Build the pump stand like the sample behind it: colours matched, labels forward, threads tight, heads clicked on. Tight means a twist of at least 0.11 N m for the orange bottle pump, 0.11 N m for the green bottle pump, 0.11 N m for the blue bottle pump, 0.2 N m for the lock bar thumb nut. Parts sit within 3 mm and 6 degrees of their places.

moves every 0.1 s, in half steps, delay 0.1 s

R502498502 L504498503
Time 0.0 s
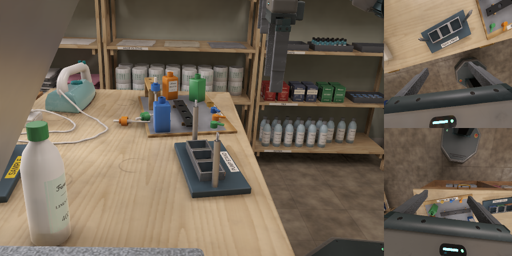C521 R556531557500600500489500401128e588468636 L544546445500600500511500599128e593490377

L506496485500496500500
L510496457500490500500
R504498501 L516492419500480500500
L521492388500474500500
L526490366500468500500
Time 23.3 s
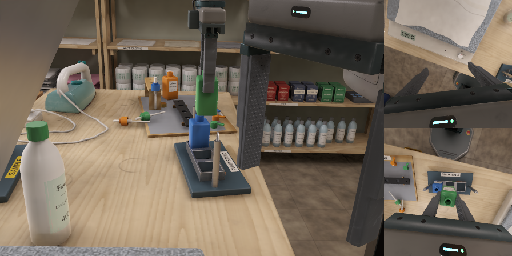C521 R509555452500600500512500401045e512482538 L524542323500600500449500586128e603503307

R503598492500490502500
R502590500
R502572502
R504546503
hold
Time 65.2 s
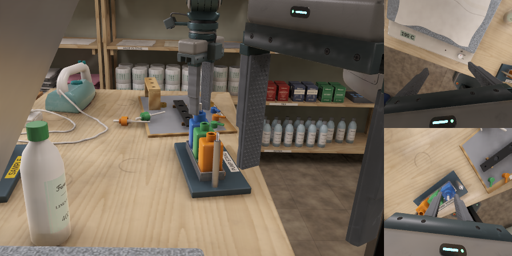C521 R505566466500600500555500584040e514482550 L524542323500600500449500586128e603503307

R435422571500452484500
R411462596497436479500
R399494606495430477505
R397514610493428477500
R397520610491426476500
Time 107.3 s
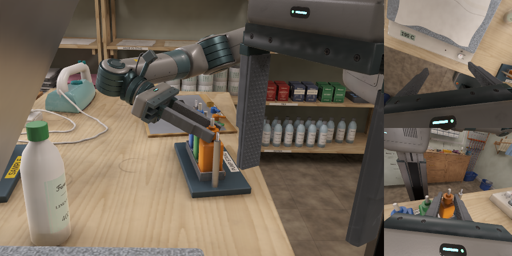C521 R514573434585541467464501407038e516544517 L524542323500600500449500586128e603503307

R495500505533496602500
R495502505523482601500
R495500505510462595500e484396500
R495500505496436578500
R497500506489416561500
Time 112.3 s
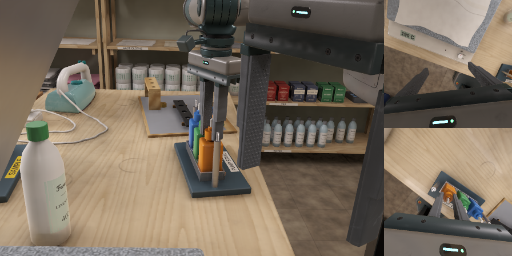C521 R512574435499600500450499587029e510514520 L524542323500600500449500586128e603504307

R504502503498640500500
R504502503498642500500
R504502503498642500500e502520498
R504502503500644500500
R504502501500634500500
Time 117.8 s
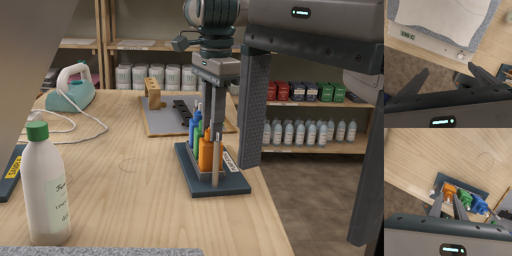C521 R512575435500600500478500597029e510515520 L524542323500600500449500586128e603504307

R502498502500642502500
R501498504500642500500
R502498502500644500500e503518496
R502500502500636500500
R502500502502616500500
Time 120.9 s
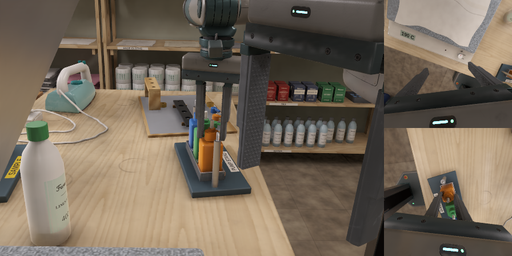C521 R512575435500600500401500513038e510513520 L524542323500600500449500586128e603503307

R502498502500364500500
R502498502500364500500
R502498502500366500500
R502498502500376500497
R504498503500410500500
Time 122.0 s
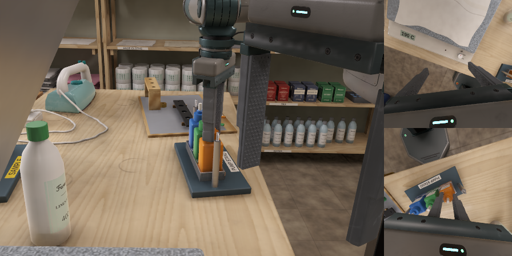C521 R512575435500600500461500408029e510511521 L524542323500600500449500586128e603503307

R502498502500546500500
R502498502500582500500
R502498502498608500500e501514496
R502498502498626500500
R502498502498634500500
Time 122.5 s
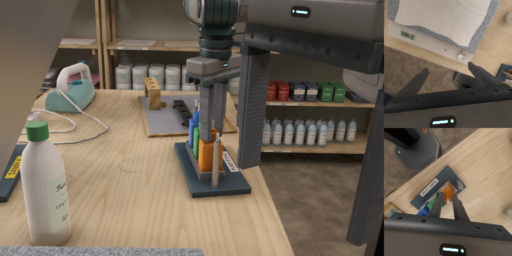C521 R512575435500600500423500437029e510513520 L524542323500600500449500586128e603503307

R502498502500638500500
R502498500500638502500
R502498500500638502500
R502498502500638502500
R502498502500638502500
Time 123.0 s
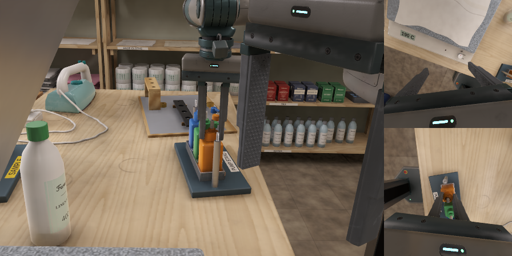C521 R512575435500600500405500531029e510514520 L524542323500600500449500586128e603503307

R500498502500638502500
R502498502500636502500
R502498502500636500500
R502500502500622500500
R502500502500606500500
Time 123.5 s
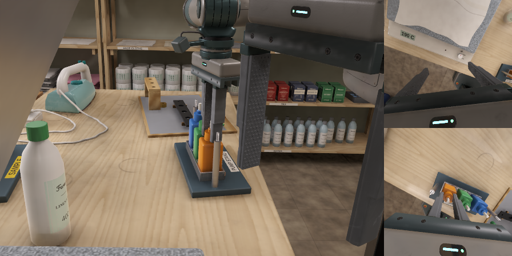C521 R512575435500600500476500597029e510515520 L524542323500600500449500586128e603503307

R502500502500586502500
R501498504500574502500
R501498504500566500500
R501498504500560500500e501510492
R502498502502544500500
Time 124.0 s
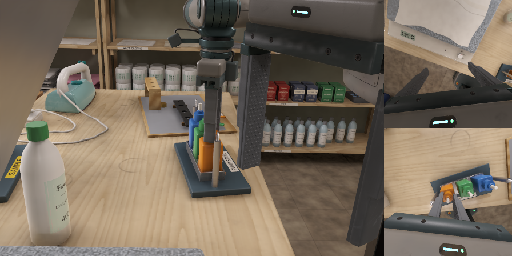C521 R512575435500600499535501594029e510516521 L524542323500600500449500586128e603503307

hold
R502498502500512500500
hold
hold
R502498502500504500511
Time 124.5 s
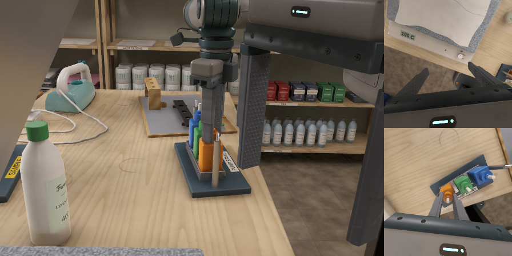C521 R512575435500600500547500588029e510517520 L524542323500600500449500586128e603504307

hold
hold
hold
hold
hold
R502476502
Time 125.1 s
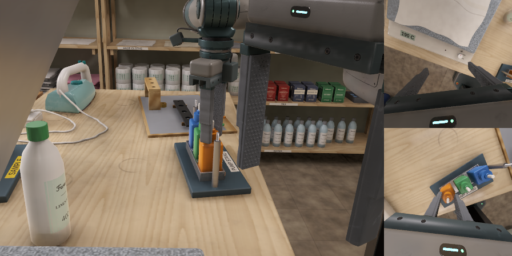C521 R512575435500600500549500587040e510517520 L524542323500600500449500586128e603504307

R501450504500498500500
R501412508500494502500e498432502 Le496500499
R501394520500488500503e498410512
R496396556500466500500e497416548
R490418594500444500500e497438587
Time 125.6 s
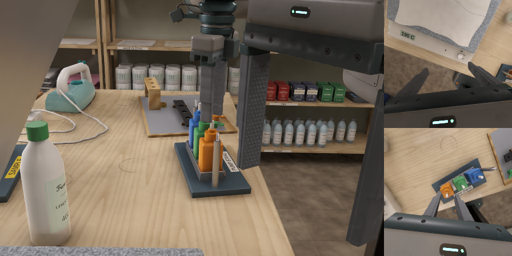C521 R511559438500600500542500591043e510503523 L524542323500600500449500586128e603503307

R483458629500422500500e500454621
R478488644500412500505e505476640
R479510651500408498500e511502643
R479518651500406498503
R479520651502406498500
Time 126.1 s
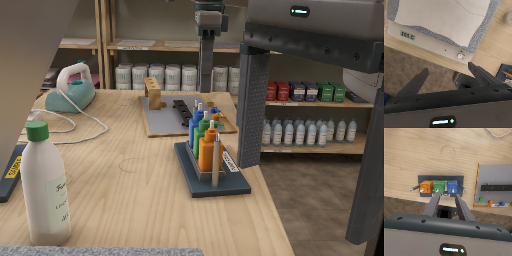C521 R507556467500600499482501598051e511500552 L524542324500600500449500586128e603504307

R479520651502404500503
R479520651502404500500
R479518653500406500500
R479518653500406500500
R479518653500406500505
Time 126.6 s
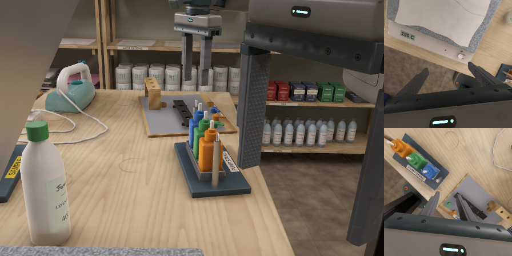C521 R502560499500600499423500564054e521506582 L524542323500600500449500586128e603504307

R479518651502404500500
R480520649502406500500e573514608
R481528641502412500500
R483538627500420500503
R487556601502436500500
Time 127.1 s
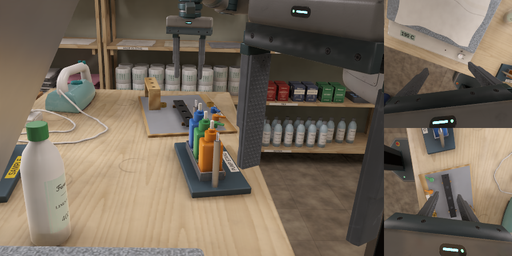C521 R497565527500600500400500508062e533509601 L524542323500600500449500586128e603504307

R489570573502454500500
R493584544502472500500
R498590524500484500500
R500582510
R501568504500498502500
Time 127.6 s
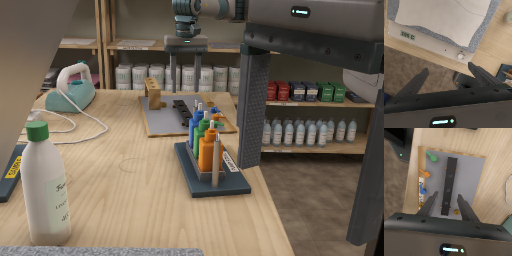C521 R495581539501600500402500480062e542517610 L524542323500600500449500586128e603504307

R502540502
R502518500
hold
hold
hold
R502514500
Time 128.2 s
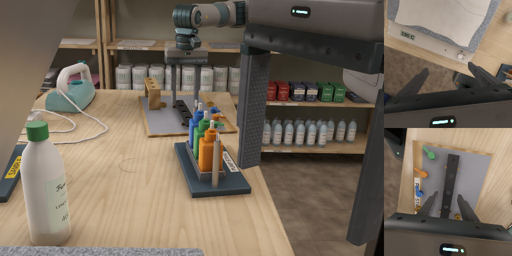C521 R495588540500600500402500480062e543522611 L524542323500600500449500586128e603504307

R502528500
R502542500
R500546500500500500488
R502542500
R502534502
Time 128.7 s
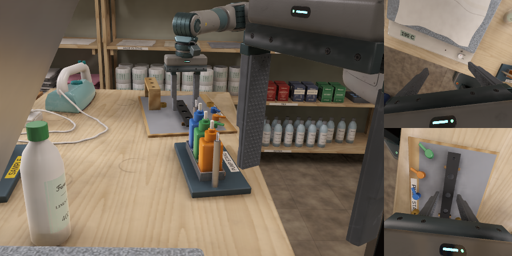C521 R495596539500600500402500479050e543526610 L524542323500600500449500586128e603504307

R502518502
R502508502
hold
R502500500500500500491
hold
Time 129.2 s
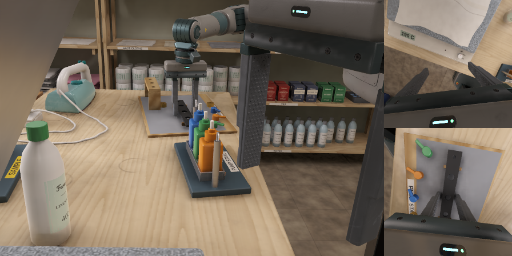C521 R495599539500600500402500479041e543527610 L524542323500600500449500586128e603504307

R502498502500500500490
R502498502
hold
hold
R502474500500500500494
R502446500e495468503
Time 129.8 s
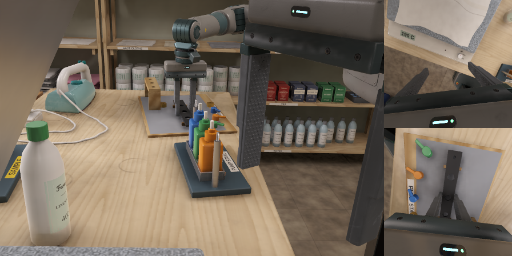C521 R495598539500600500402500479036e543527610 L524542323500600500449500586128e603504307

R502408502
R504384503
R502364498
R504358488
R508370457500500500500
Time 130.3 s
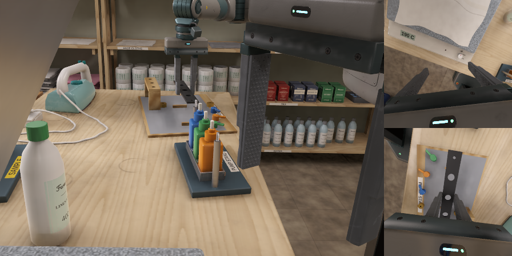C521 R495574539500600500402500480035e542515610 L524542324500600500449500586128e603504307

R516392421
R521432386
R524464364e425476408
R524490354e421486391
R524498352e426492386
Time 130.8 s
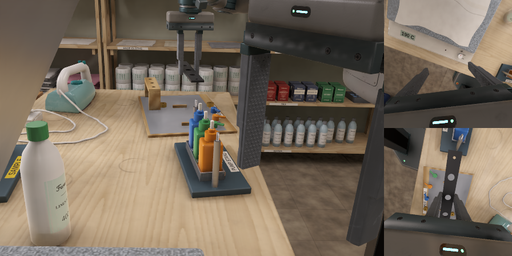C521 R498560519500600501402500480035e531508599 L524542323500600500449500586128e603504307

R526500350498502500500e431496380
R526502350
R526500350
R524500350
R526500352
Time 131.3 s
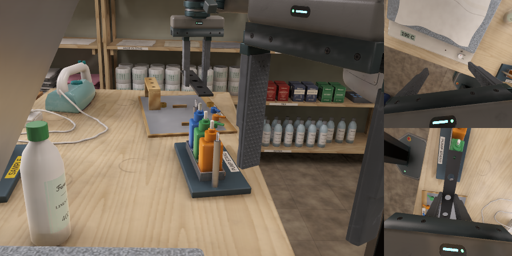C521 R504561483500600501402500481035e514506567 L524542323500600500449500586128e603503307

R526500352
R525504362
R523508376
R516516407
R511522437
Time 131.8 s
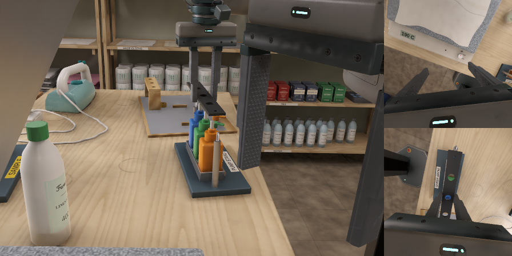C521 R508562455500600501402500480035e509506539 L524542323500600500449500586128e603503307

R507518469
hold
hold
R504498503500502500500
hold
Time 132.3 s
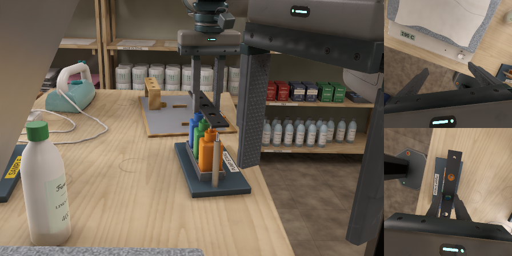C521 R509565451500600500402500481035e509508535 L524542324500600500449500586128e603503307

hold
R502510502
R502520502
R502528502
R502526502
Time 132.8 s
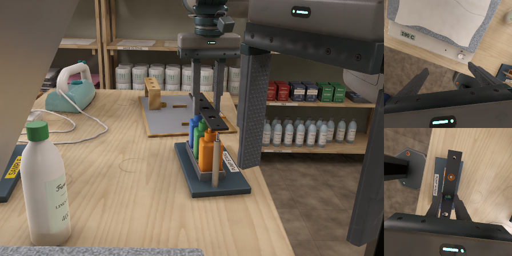C521 R509567450500600500402500482035e509509535 L524542323500600500449500586128e603503307

R502524502
R502522500
R502518500
R502516500
hold
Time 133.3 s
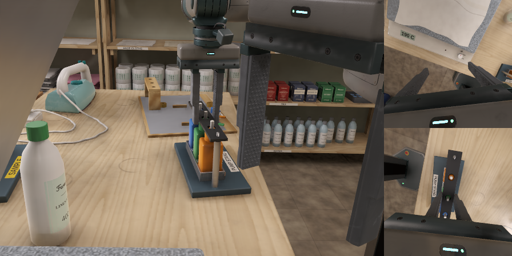C521 R509573450500600500402500482035e509512535 L524542323500600500449500586128e603503307

R504504503
hold
hold
R502500502500500500512
hold
R502498502
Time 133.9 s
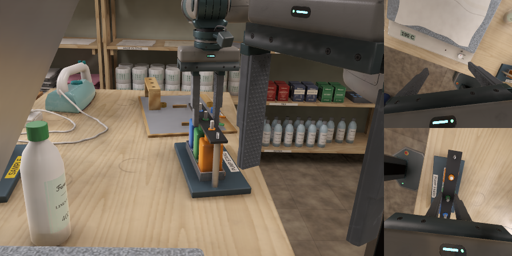C521 R509573450500600500402500481044e509513535 L524542323500600500449500586128e603503307

hold
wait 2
R503474505
R503448509500498500500
R503418531500490500500
R507410560500482500500
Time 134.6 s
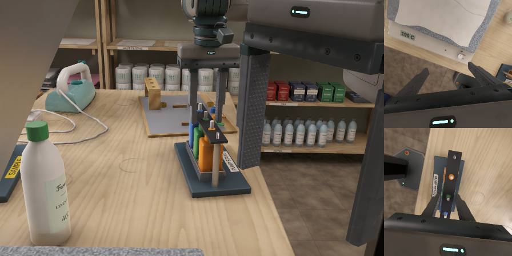C521 R509568451500600500402500481048e509509536 L524542323500600500449500586128e603503307

R511434603500470500500
R512468635498460500500
R513500658500452500500
R514514664500450500503
R516520662502450500500
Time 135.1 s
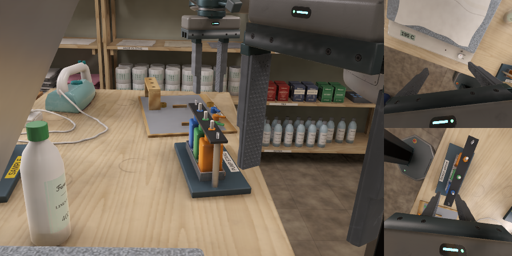C521 R510559471500600499408499460048e512505556 L524542323500600500449500586128e603503307

R516522660502450498500
R514522660502450498500
R514522662500450498500e581518646
R514524662500450500500
R516522662500450500500
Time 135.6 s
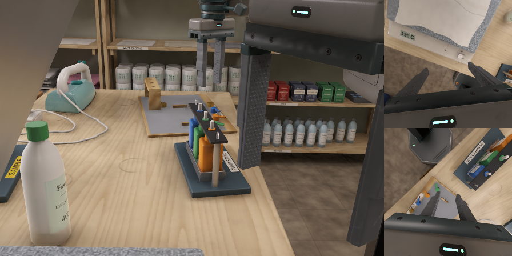C521 R513563505500600499429499429051e524511589 L524542323500600500449500586128e603503307

R516522662502450500500
R516522662502450500500
R514522660502450500500
R515524658502450500500
R514532650502454500500e623504581
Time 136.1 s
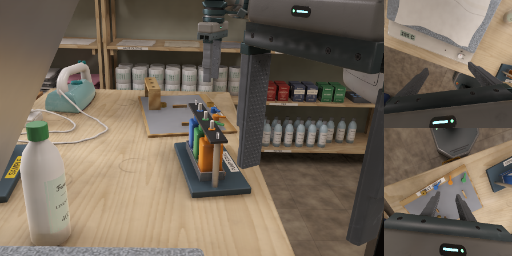C521 R516568539500600499459499409051e550514617 L524542323500600500449500586128e603503307

R512546635502458500500e615502568
R509564602502468500500
R505578572502478500500
R504578539502488500500
R503568519
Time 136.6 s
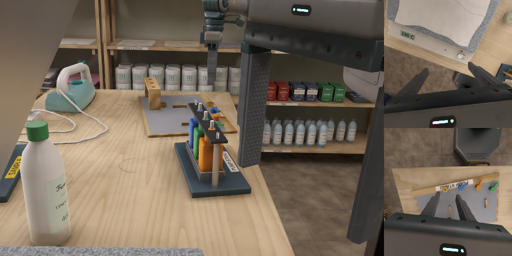C521 R518579565500600499487499401051e572516631 L525542324500600500449500586128e603503307

R503544507
hold
hold
hold
hold
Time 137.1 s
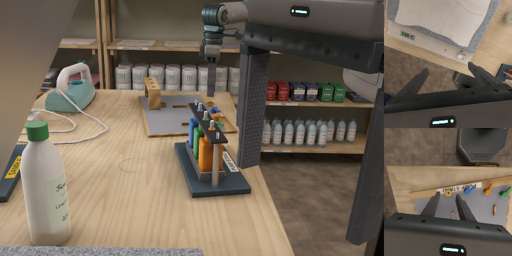C521 R518588568500600500489500401051e574519632 L524542324500600500449500586128e603503307

hold
hold
R500498498
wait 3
R502514500
R502530498
